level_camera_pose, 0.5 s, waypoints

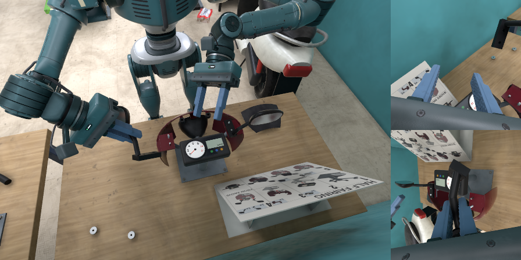R -147 414 207, 66 75 2, -67 60 -43, 11. L 32 384 254, -21 47 -86, -77 46 44, 50. Base. Camera 786, 1 88 48, 100 -1 0
R463604302566575502433560457011 L508596314479547414423546544050 B500500500

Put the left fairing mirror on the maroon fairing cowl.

R487589304582556513447583482000 L507590311460537416439558554050
